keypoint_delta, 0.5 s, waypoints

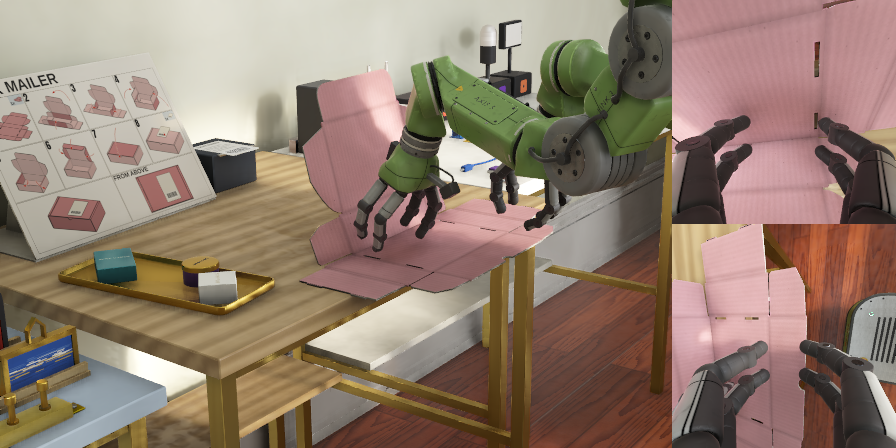R 276 473 1582, -21 92 33, 75 37 -55, 35, tips 19 -25 147, 18 25 146, -18 25 147, -18 -26 147. L 75 500 1576, -25 93 26, -75 -1 -67, 76, tips 18 46 147, 18 -46 147, -18 -46 147, -18 46 147. Base. Camera 1316, -1 29 96, 100 3 0

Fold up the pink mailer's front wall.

R502501494503501499496498504t500500500i500500501m500500500r500500500 L506531510497500499504499504t500500500i500500500m500500500r500500500
